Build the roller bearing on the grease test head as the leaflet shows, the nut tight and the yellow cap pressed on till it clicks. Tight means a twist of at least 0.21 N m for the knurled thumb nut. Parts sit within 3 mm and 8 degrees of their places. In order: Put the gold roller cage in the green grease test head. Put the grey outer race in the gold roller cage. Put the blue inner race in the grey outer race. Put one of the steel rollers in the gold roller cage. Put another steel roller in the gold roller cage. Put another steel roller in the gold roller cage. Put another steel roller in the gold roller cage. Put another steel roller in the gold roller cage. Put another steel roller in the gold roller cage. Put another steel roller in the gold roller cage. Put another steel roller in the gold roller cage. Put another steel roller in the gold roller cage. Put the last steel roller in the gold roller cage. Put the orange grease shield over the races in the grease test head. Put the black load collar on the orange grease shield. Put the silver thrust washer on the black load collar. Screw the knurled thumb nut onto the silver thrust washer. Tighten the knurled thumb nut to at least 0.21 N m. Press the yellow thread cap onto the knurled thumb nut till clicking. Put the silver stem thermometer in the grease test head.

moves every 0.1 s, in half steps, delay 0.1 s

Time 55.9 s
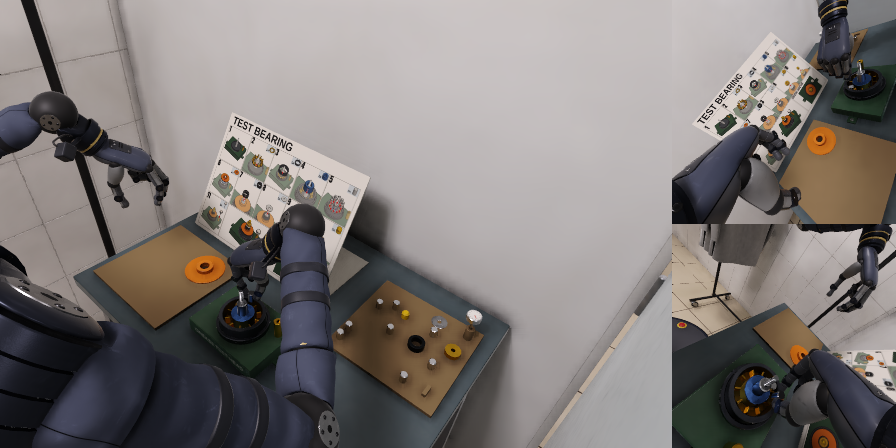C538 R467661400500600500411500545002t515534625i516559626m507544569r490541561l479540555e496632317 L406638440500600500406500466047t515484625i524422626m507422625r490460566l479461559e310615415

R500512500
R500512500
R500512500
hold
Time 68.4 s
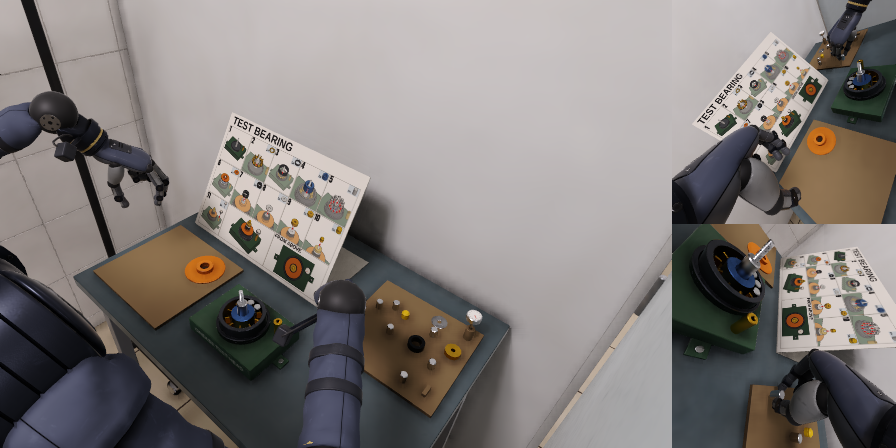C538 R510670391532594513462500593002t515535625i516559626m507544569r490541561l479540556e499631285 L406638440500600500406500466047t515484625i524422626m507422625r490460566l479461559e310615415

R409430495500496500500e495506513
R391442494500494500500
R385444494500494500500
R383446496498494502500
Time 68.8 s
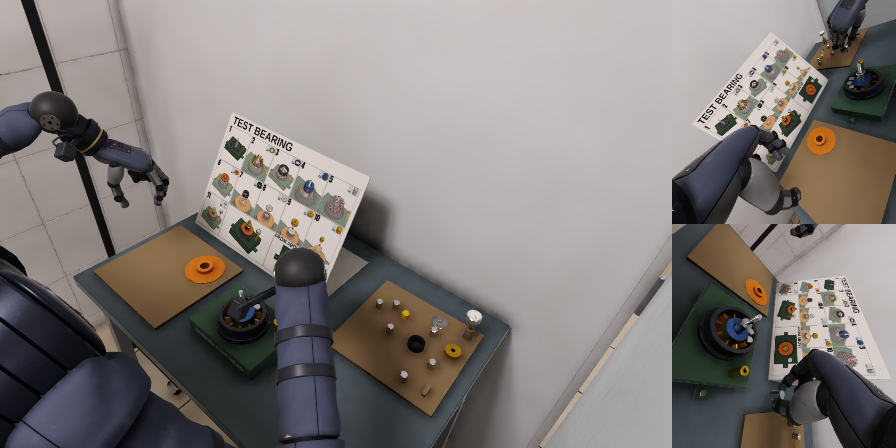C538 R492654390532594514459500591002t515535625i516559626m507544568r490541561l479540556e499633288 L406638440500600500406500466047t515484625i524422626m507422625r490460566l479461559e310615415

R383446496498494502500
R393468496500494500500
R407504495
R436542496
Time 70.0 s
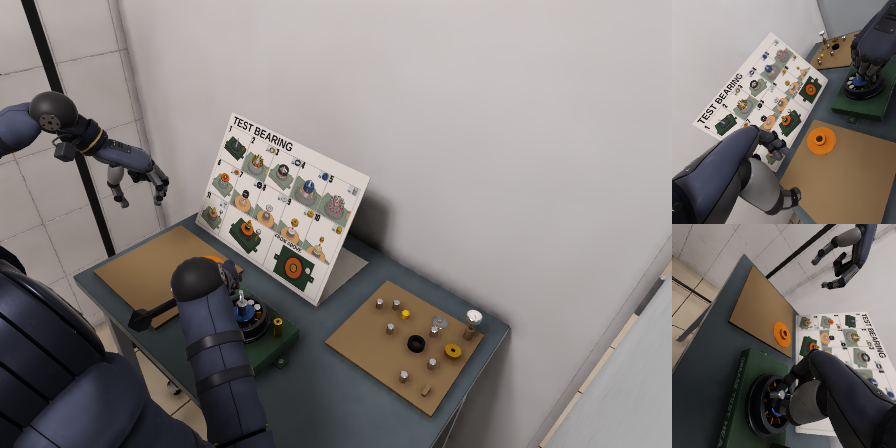C538 R458661389530594515455500589002t515535625i516559626m507544568r490541561l479540556e487642293 L406638440500600500406500466047t515484625i524422626m507422625r490460566l479461559e310615415

hold
R498504502
R495510503
R498512502
R500512500
R500512498
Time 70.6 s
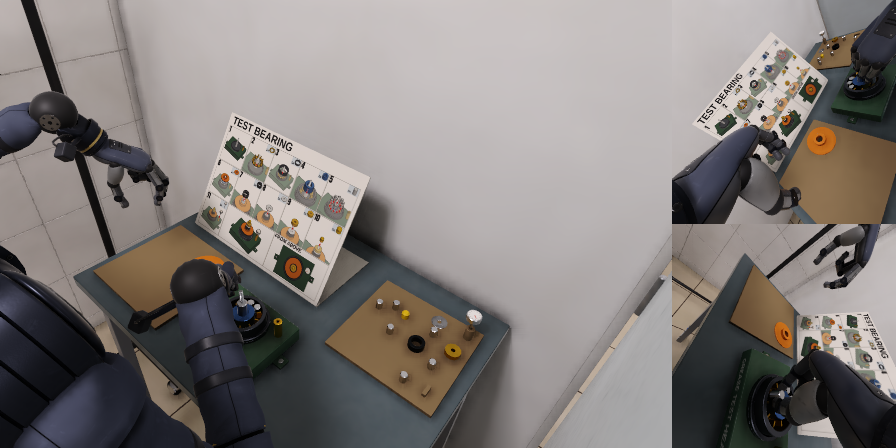C538 R458663389530594515454500589002t515535625i516559626m507544568r490541561l479540556e486643293 L406638440500600500406500466047t515484625i524422626m507422625r490460566l479461559e310615415

R500512500
hold
R500502500
hold
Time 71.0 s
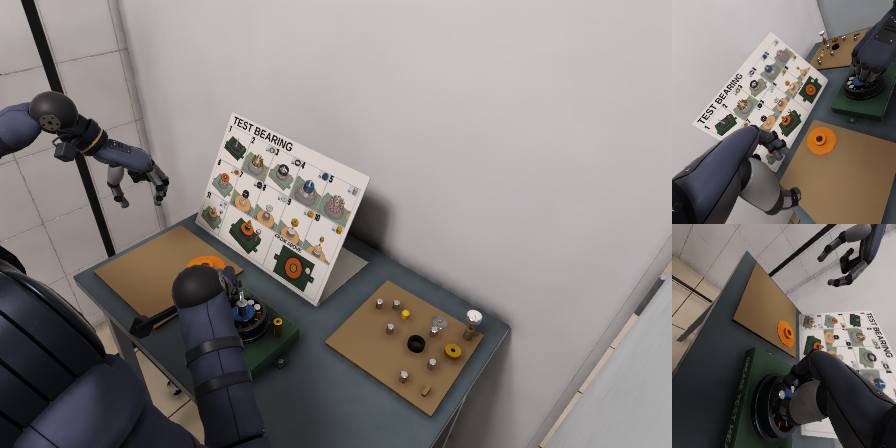C538 R458665389530594515454500589002t515535625i516559626m507544568r490541561l479540556e485643292 L406638440500600500406500466047t515484625i524422626m507422625r490460566l479461559e310615415

hold
R500498500t501505499i501494499
R500496500t500502500i500498500
R500496500t500499500i500501500
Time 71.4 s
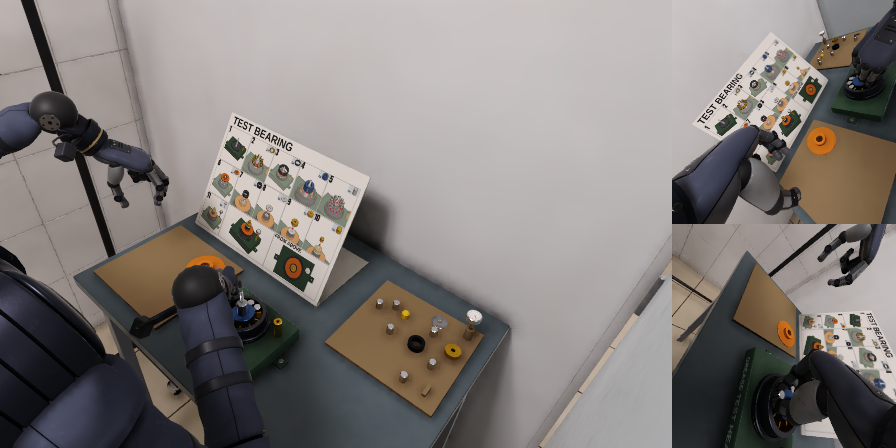C538 R458665389530594515454500589002t515535625i515559626m507544568r490541561l479540556e485643292 L406638440500600500406500466047t515484625i524422626m507422625r490460566l479461559e310615415

R500492500t500498500i500502500
R500476500t500497499i500503499
R502456500t500496499i499504499
R508434501t500494499i499507499m500500502r500500502l500500502e510496532
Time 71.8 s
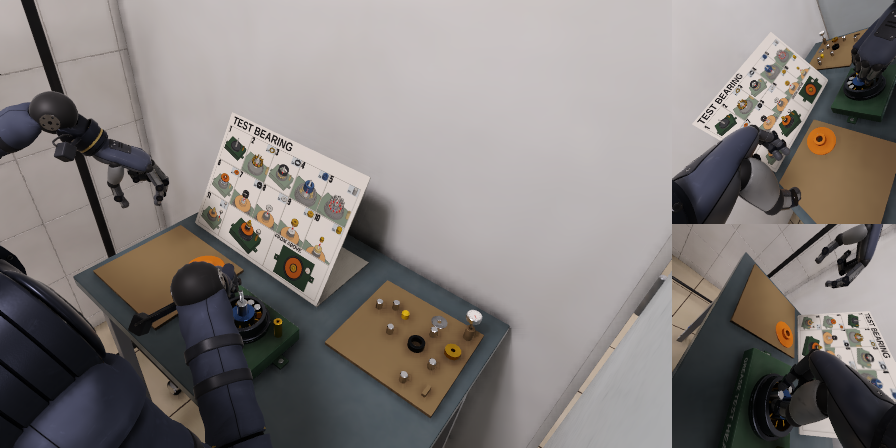C538 R458662389530594516454500589005t515532625i516561627m507544568r490541561l479540556e486643293 L406638440500600500406500466047t515484625i524422626m507422625r490460566l479461559e310615415

R517420505i499505500m500499503r500499503l500499503
R541420512500498500500t500497500i500503500m500500505
R568434517500496500500m500499503r500500502l500499502
R593470524498492500500m499500502r500500502
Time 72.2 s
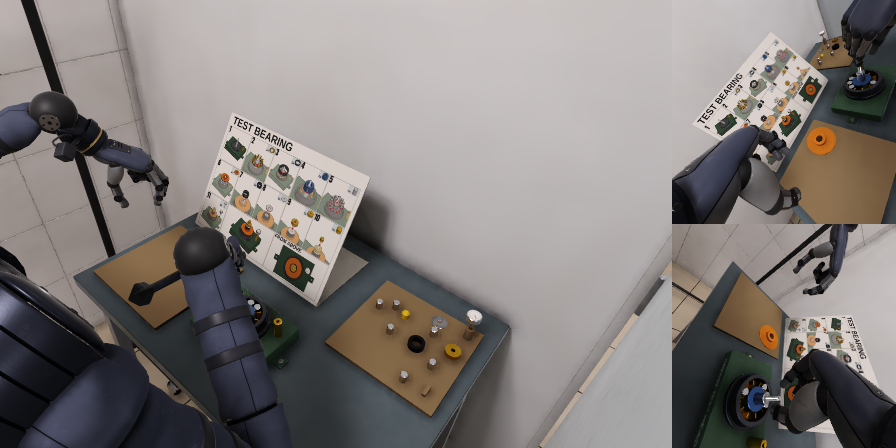C538 R462646391530594516454500589013t515527624i515567626m507543571r490540564l479540558e491640301 L406638440500600500406500466047t515484625i524422626m507422625r490460566l479461559e310615415

R609504527498488500500t500501500m499501502l500500501
R616526530500488500500
R618536531502488500500e526476483
R618540531502488500500e520480494
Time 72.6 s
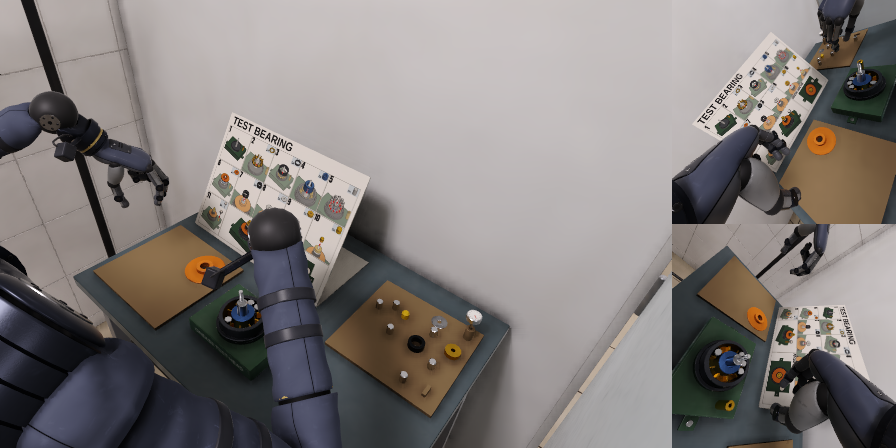C538 R485645397529594517447501585013t515527624i515567626m506544574r490540566l479539559e501631299 L406638440500600500406500466047t515484625i524422626m507422625r490460566l479461559e310615415

R618542531500486500500e519480508
R618542531500486500500e516480523
R616540530502488498500
R616540530500488498500
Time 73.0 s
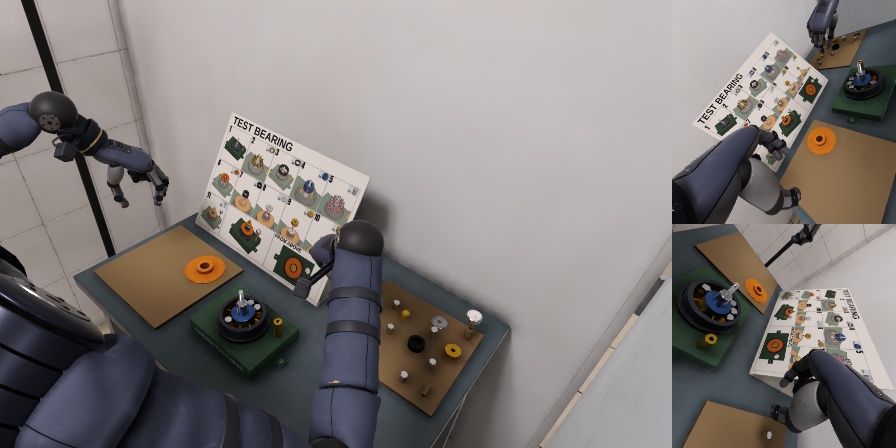C538 R512654404526594520439500579013t515527624i515567626m506544574r490540566l479539559e505627301 L406638440500600500406500466047t515484625i524422626m507422625r490460566l479461559e310615414

R615542528500488498500
R603544526500488498500
R583546522500490498500
R544544513
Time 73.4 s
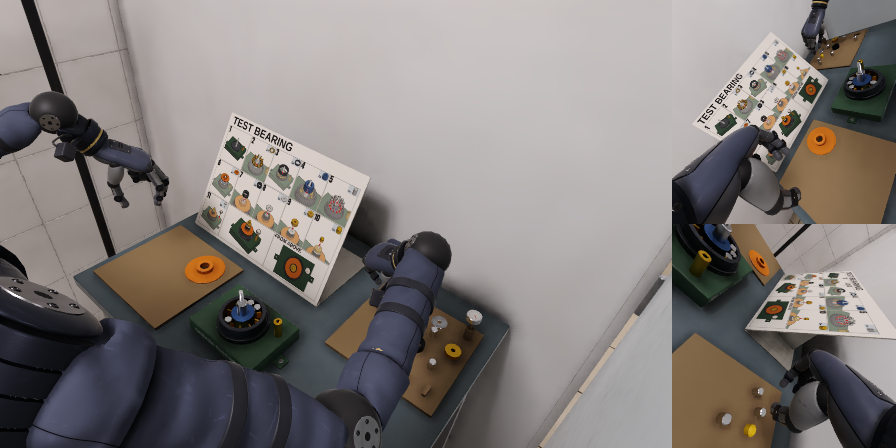C538 R537663410524594523432500573013t515527624i515567626m506544574r490540566l479539559e508621314 L406638440500600500406500466047t515484625i524422626m507422625r490460566l479461559e310615414

R512540502
R498524498
hold
hold
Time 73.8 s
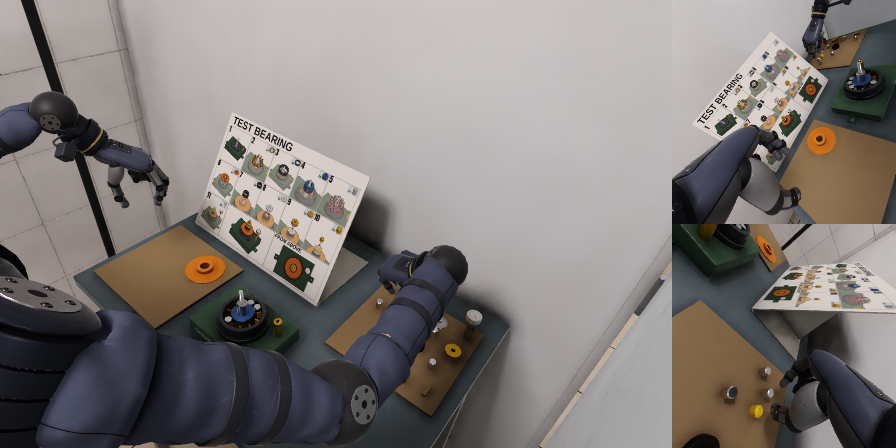C538 R543671412524594524430500572013t515527624i515567626m506544574r490540566l479539559e507620321 L406638440500600500406500466047t515484625i524422626m507422625r490460566l479461559e310615415

hold
hold
hold
R500484498
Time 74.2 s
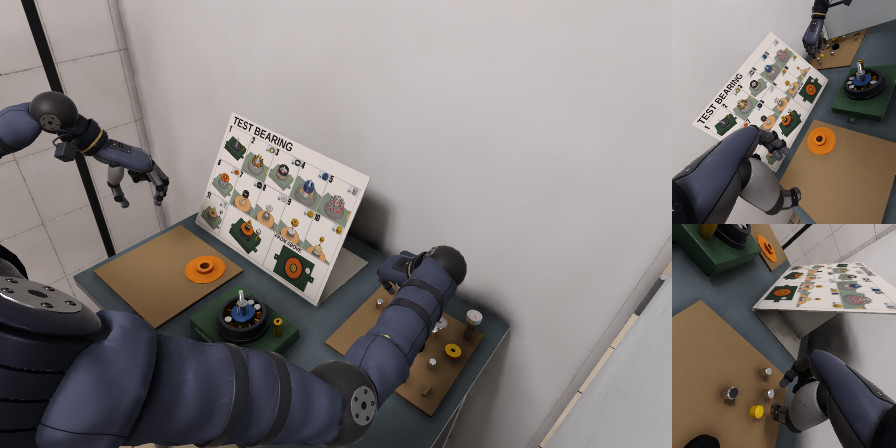C538 R542671412525594524430500572013t515527624i515567626m506544574r490540566l479539559e507620320 L406638440500600500406500466047t515484625i524422626m507422625r490460566l479461559e310615415

R498470491500496500500
R490472466500486500500
R483484438500474502500
R481500427500468502500
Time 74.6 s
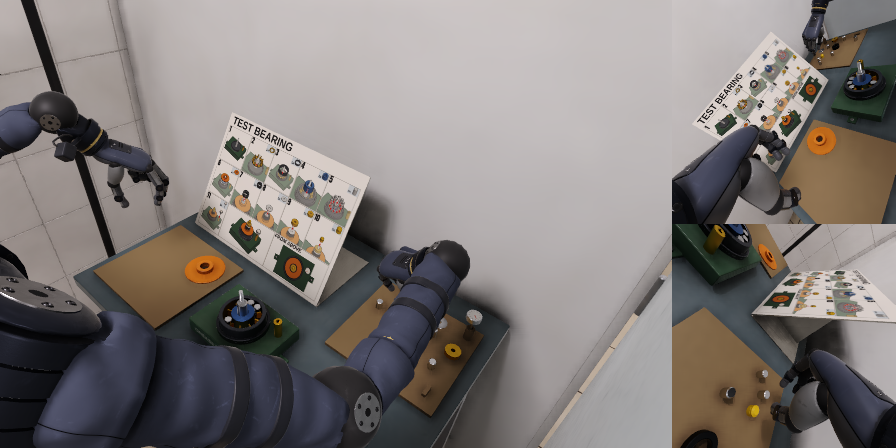C538 R541666409524594525427500568013t515527624i515567626m506544574r490540566l479539559e508620317 L406638440500600500406500466047t515484625i524422626m507422625r490460566l479461559e310615414

R484514432500468500500
R489526459500478500500
R496528487 L500500502
R498518500
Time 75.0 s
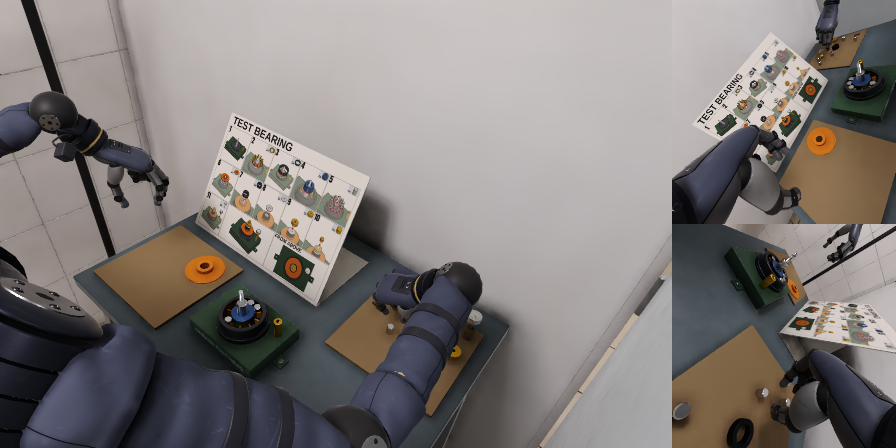C538 R538669396518594530414500551013t515527624i515567626m506544574r490540566l479539559e509621307 L406638440500600500406500466047t515484625i524422626m507422625r490460566l479461559e310615415

hold
hold
hold
R500500500
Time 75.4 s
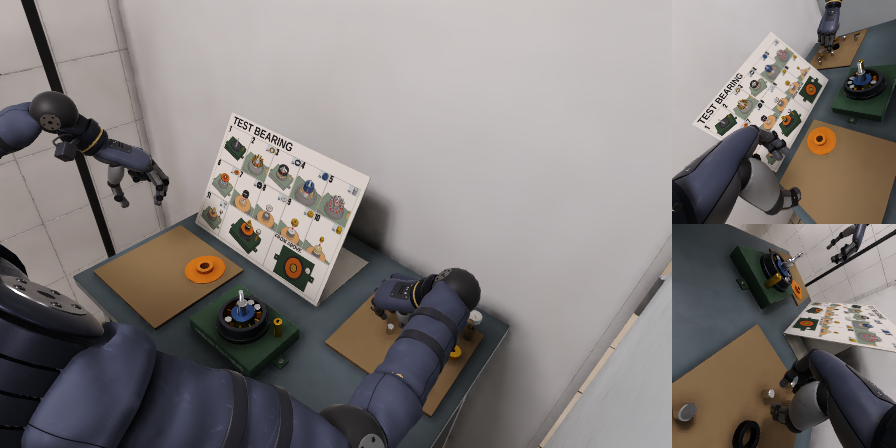C538 R538671396518594530414500551013t515527624i515567626m506544574r490540566l479539559e509622307 L406638440500600500406500466047t515484625i524422626m507422625r490460566l479461559e310615415

hold
hold
hold
R500510500
R500522500
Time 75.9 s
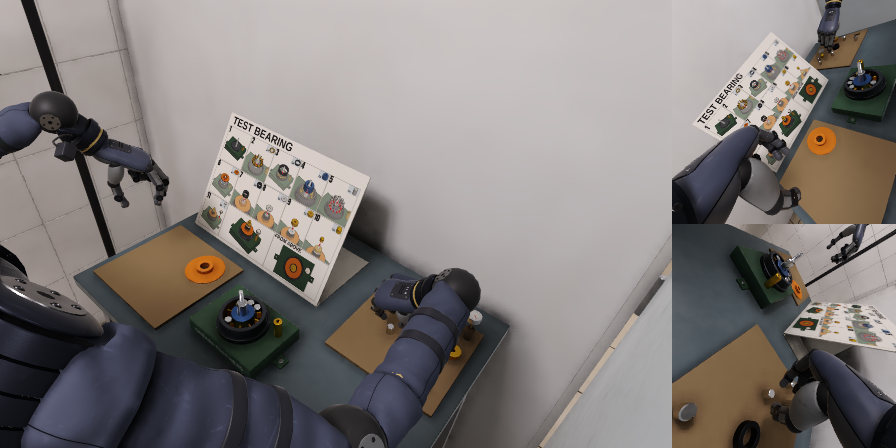C538 R538671396518594530414500551013t515527624i515567626m506544574r490540566l479539559e509622307 L406638440500600500406500466047t515484625i524422626m507422625r490460566l479461559e310615415

R500526500
R500522500
R498514500
hold
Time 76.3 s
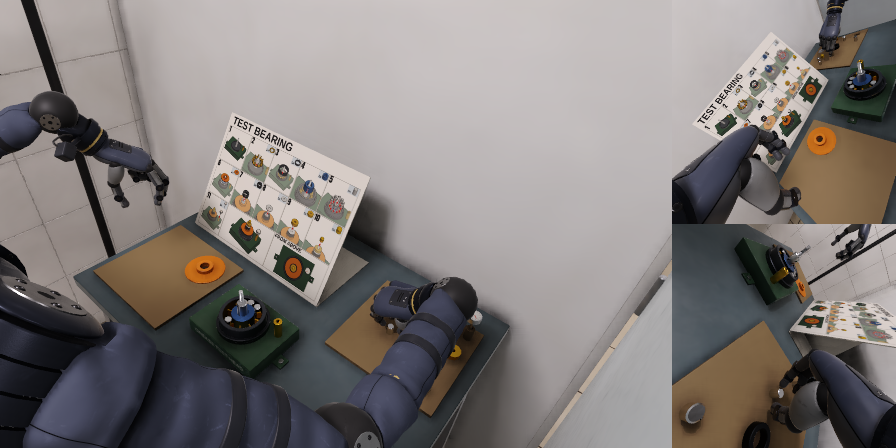C538 R538676396518594530414500551013t515527624i515567626m506544574r490540566l479539559e508623309 L406638440500600500406500466047t515484625i524422626m507422625r490460566l479461559e310615415

hold
hold
Rt500504500i500494500
hold
Rt500504500i500493499
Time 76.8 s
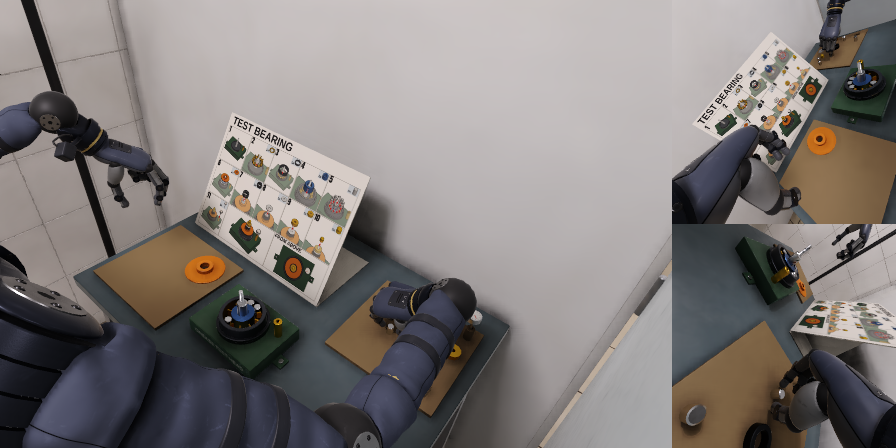C538 R538677396518594530414500551010t515529624i515565626m506544574r490540566l479539559e507623309 L406638440500600500406500466047t515484625i524422626m507422625r490460566l479461559e310615415

Rt500504500i501493499
Rt500504500i501494500
Rt500504500i500498500
Rt500503499i500497499m500500499
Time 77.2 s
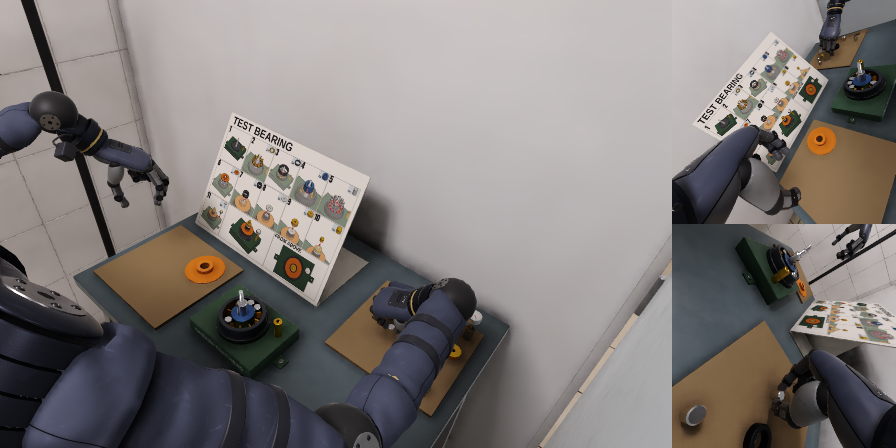C538 R538677396518594530414500551004t515533625i516559626m506544574r490540566l479539559e507623309 L406638440500600500406500466047t515484625i524422626m507422625r490460566l479461559e310615415

R500498498t501503499m500500497r500500498l500500498
R500486500t501505498i501493498r500500497
R500468500t501506499i501494499m500500497l501500497
R490446498m500500497r500500497
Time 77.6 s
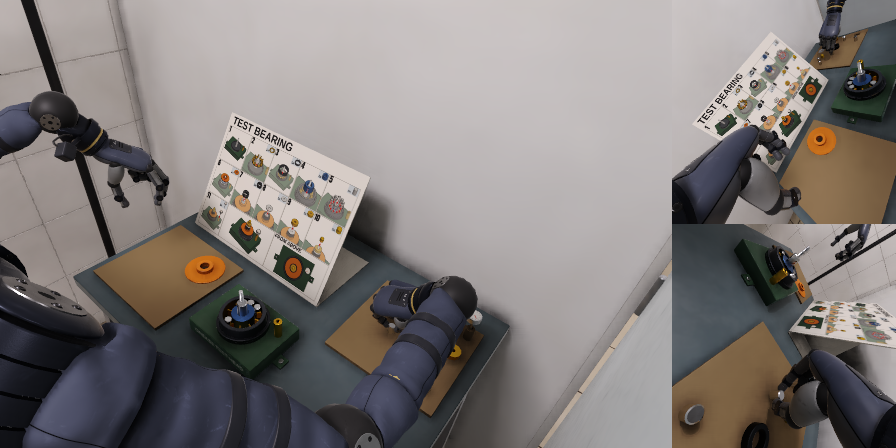C538 R538674396518594530414500551003t515533624i516558626m506544572r490540564l478539558e508623308 L406638440500600500406500466047t515484625i524422626m507422625r490460566l479461559e310615415

R474424497
R447424492m500500498r500501498l500501498
R415442488500498502500
R391462485500496502500
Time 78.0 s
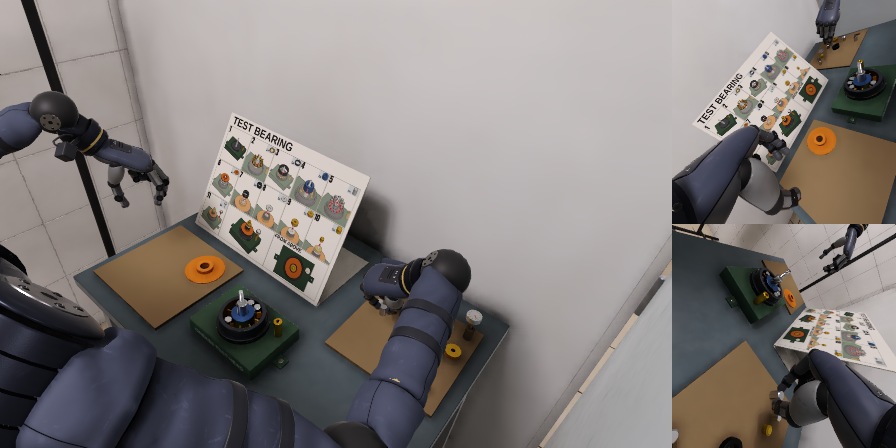C538 R529659394518594530414500551003t515533625i516558626m506544569r490540561l479540555e510621302 L406638440500600500406500466047t515484625i524422626m507422625r490460566l479461559e310615415

R381472485
R377478485500496502500
R377480485
R377480485500496502500
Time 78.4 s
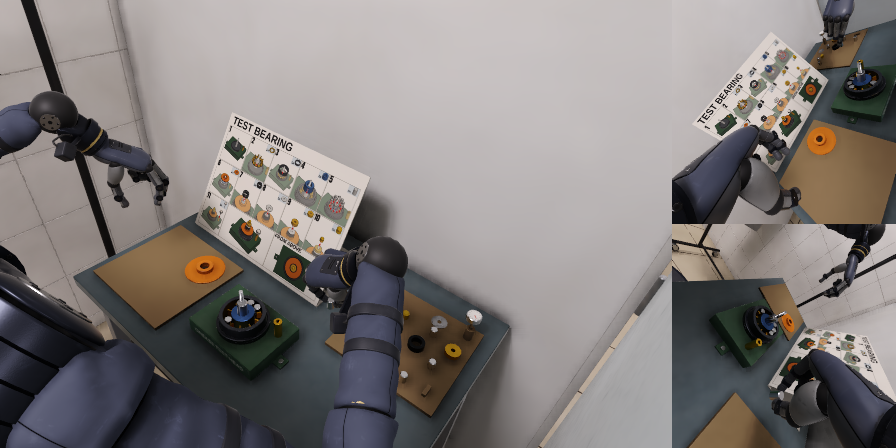C538 R502653391517594530412500548003t515533625i516558626m506544569r491541561l479540555e507624293 L406638440500600500406500466047t515484625i524422626m507422625r490460566l479461559e310615415

R375480484
R377480485500496500500
R377482485
R397504486
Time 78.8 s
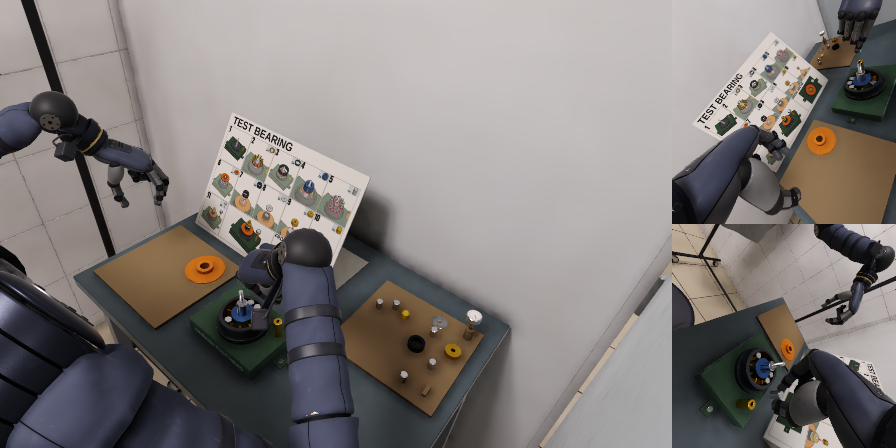C538 R475649387516594530411501546003t515533625i516558626m506544569r491541561l479540555e504628291 L406638440500600500406500466047t515484625i524422626m507422625r490460566l479461559e310615415

R436542492500498502500
R470560496
R490552498
R500534498
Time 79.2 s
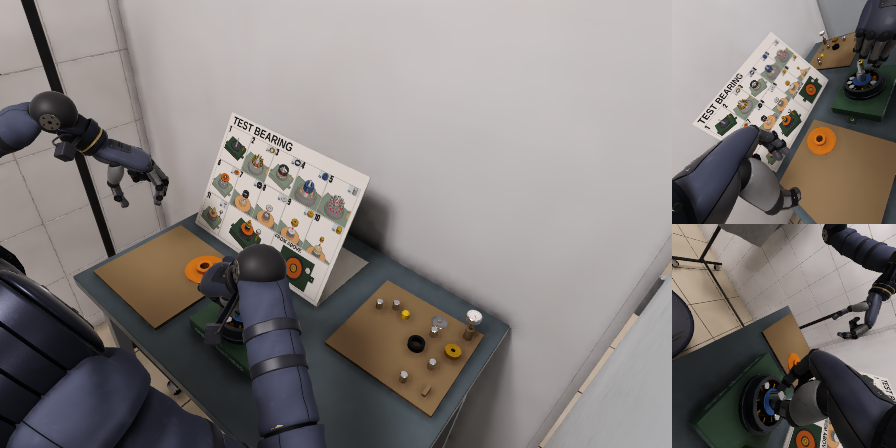C538 R462658386515594530411500546003t515533625i516558626m506544569r491541561l479540555e498634291 L406638440500600500406500466047t515484625i524422626m507422625r490460566l479461559e310615415

R500514500
R500504500
hold
hold
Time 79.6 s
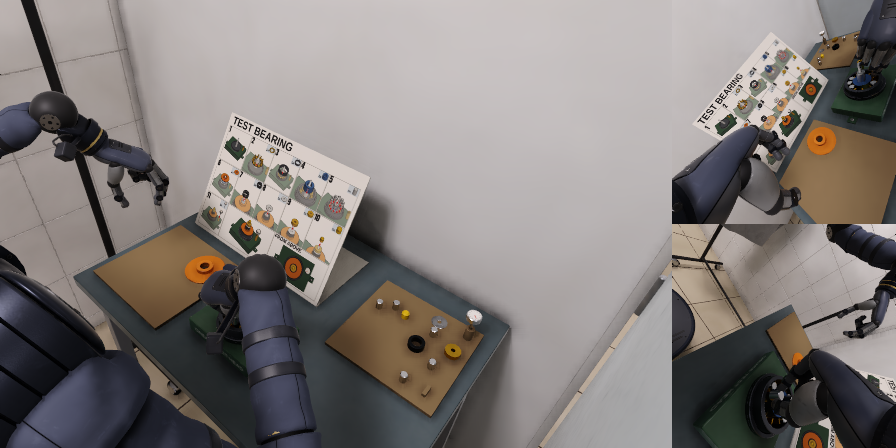C538 R462661386515594530411500545003t515533625i516558626m506544569r491541561l479540555e497634290 L406638440500600500406500466047t515484625i524422626m507422625r490460566l479461559e310615415

hold
R498504502
R495508503
R495512503
R498512502
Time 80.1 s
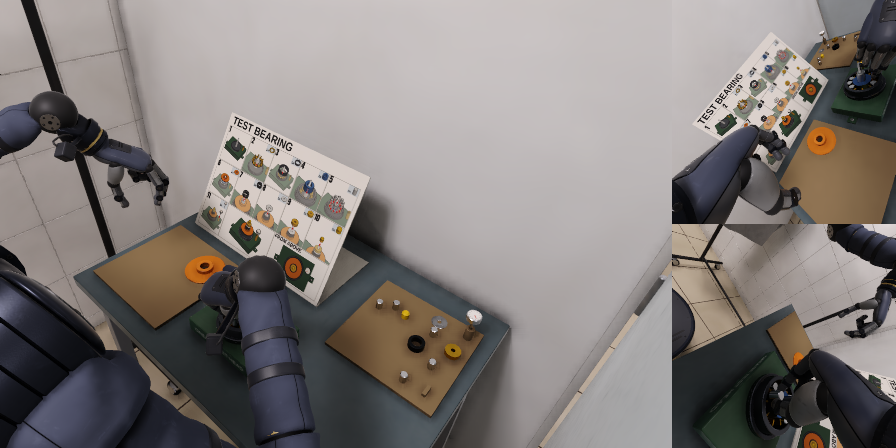C538 R461662386515594530411500545003t515533625i516558626m506544569r491541561l479540555e496635290 L406638440500600500406500466047t515484625i524422626m507422625r490460566l479461559e310615415

R498512500
R500512500
R500508500
hold
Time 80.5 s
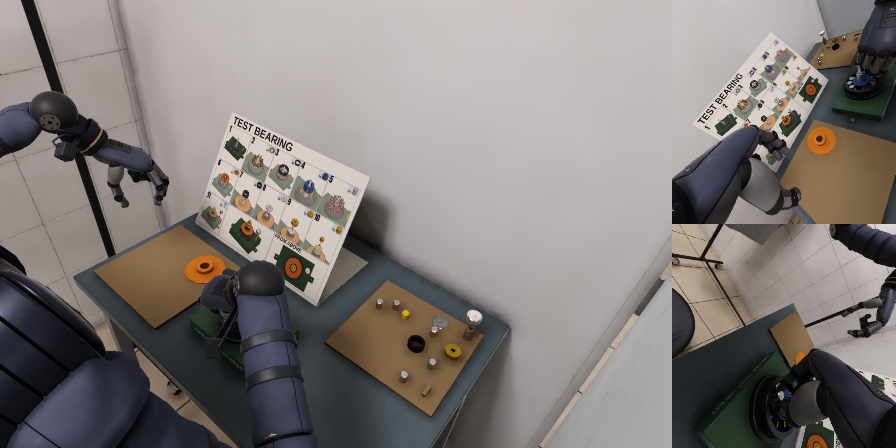C538 R461664386515594530411500545003t515533625i516558626m506544569r491541561l479540555e496635289 L406638440500600500406500466047t515484625i524422626m507422625r490460566l479461559e310615415

hold
Rt501504499i501496499
R502502498t500501500i500499500
R502500498t500499500i500501500
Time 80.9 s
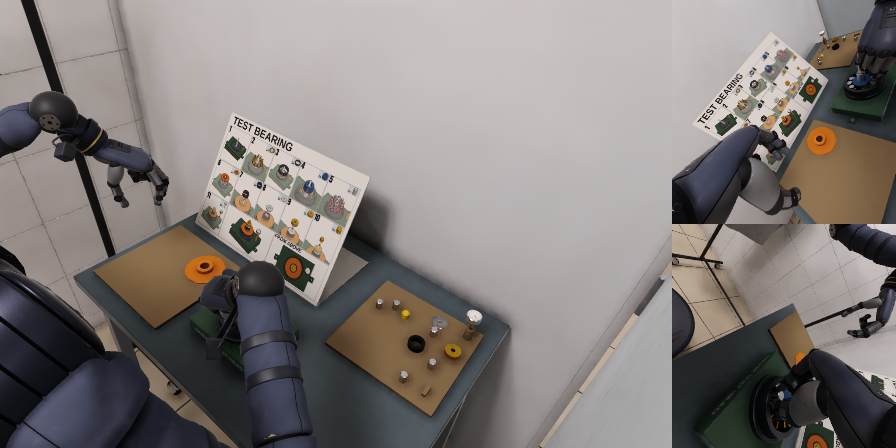C538 R461664386515594530411500545003t515533625i516558626m506544569r491541561l479540555e495635289 L406638440500600500406500466047t515484625i524422626m507422625r490460566l479461559e310615415

R500496500t500498500i500502500
R500480500t500497500i500503500e501502506
R500458500t500496500i499505500
R506434503t500495500i499508500m500500502r500500502l500500502
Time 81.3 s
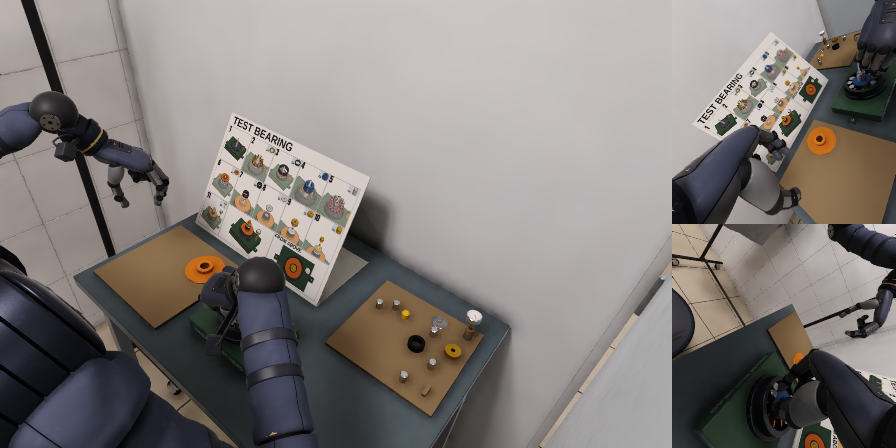C538 R461661386515594530411500545007t515530625i516560626m506544569r491541561l479540555e496635290 L406638440500600500406500466047t515484625i524422626m507422625r490460566l479461559e310615415

R517418507500502500500t500497499i499506499
R538420513500508502500t500499499m500500502l500500503
R563434522497518506500m500500502r499500502
R585466533494534509500m500500502
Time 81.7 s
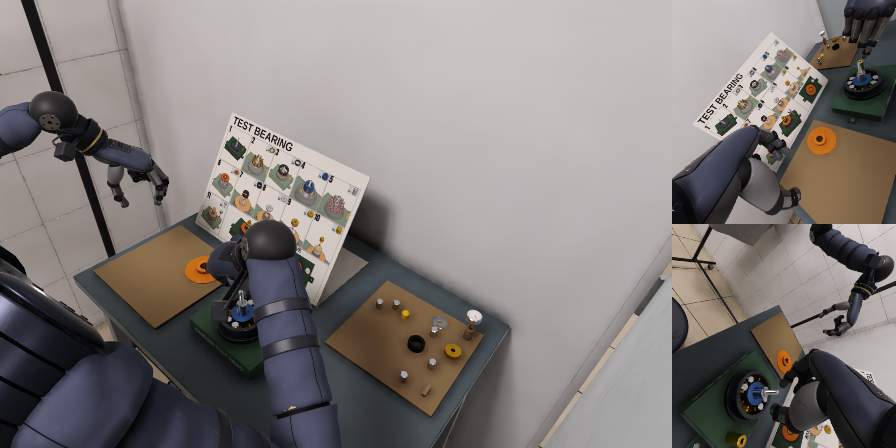C538 R467644388516594529413499549013t515527624i515566625m506544571r491541563l479540557e501631295 L406638440500600500406500466047t515484625i524422626m507422625r490460566l479461559e310615415

R599498537493548513500r500500502l500499501e502498509
R605522538493554515500m500500501r500500502
R602532540493554515500m500499501
R602536540493554513500l501500501
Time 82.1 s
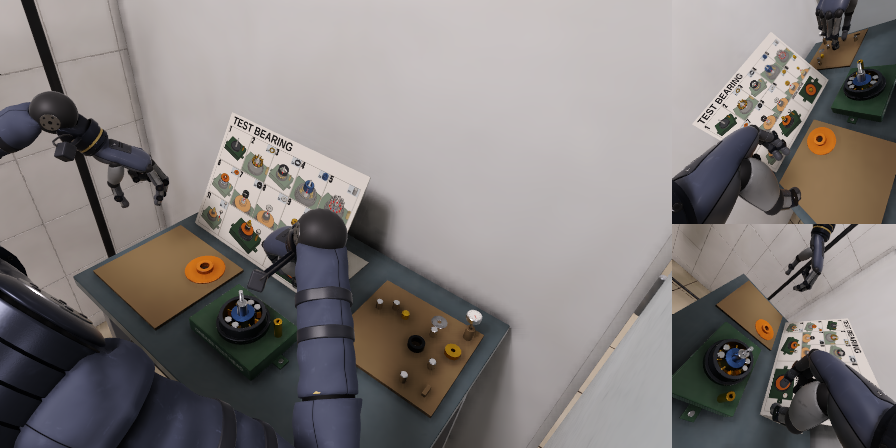C538 R489645396514597518437495577013t515527624i515567625m506544573r490541565l478540559e503630298 L406638440500600500406500466047t515484625i524422626m507422625r490460566l479461559e310615415

R605538538491556513500m500499501l501500501
R605538538491556513500m500500501
R602538540494554511500
R602538540494554511500r500499500
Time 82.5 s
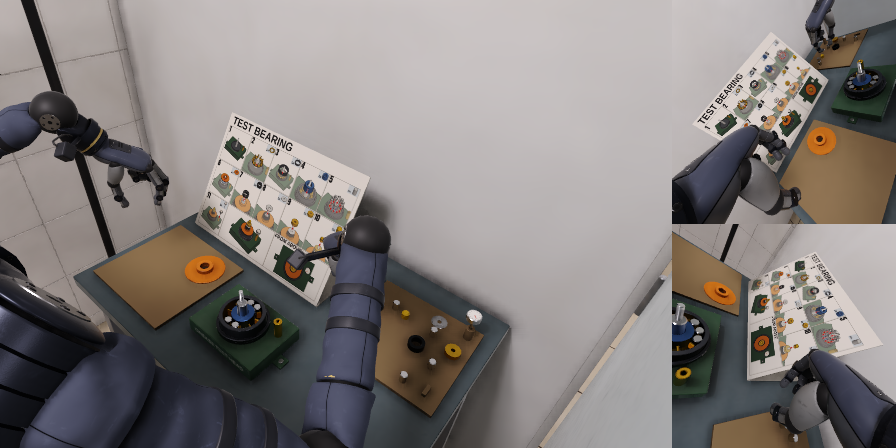C538 R512653405508599507474496597013t515527624i515567625m506543574r490541566l479539559e502630304 L406638440500600500406500466047t515484625i524422626m507422625r490460566l479461559e310615415

R601540538493554513500
R582550530494542509500
R557560521497528504500
R529556510500516500500
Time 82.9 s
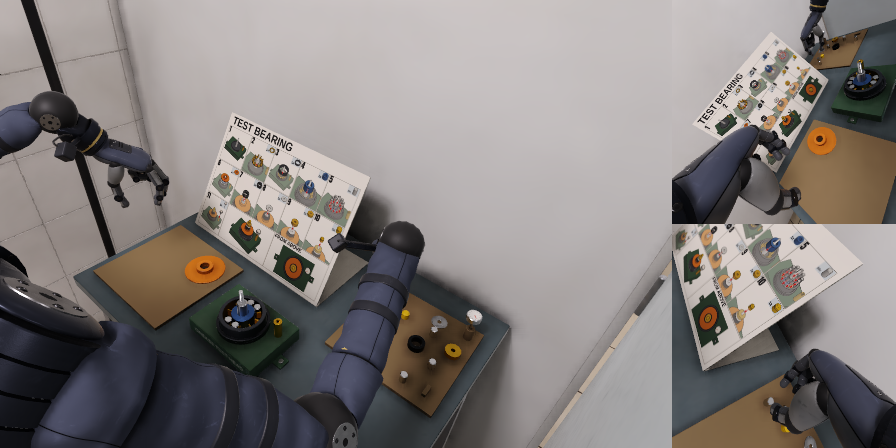C538 R531663412500600500509500600013t515527624i515567625m506544574r490540566l479539559e502628315 L406638440500600500406500466047t515484625i524422626m507422625r490460566l479461559e310615415

R508544501
R498526500
hold
R500502500500500500500
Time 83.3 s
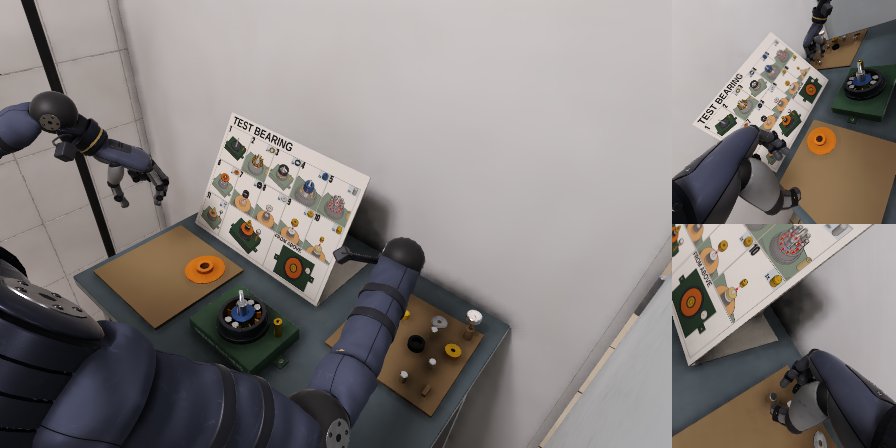C538 R534671412500600500514500599013t515527624i515567625m506544574r490540566l479539559e499630317 L406638440500600500406500466047t515484625i524422626m507422625r490460566l479461559e310615415

hold
hold
hold
R498510500
R498522500
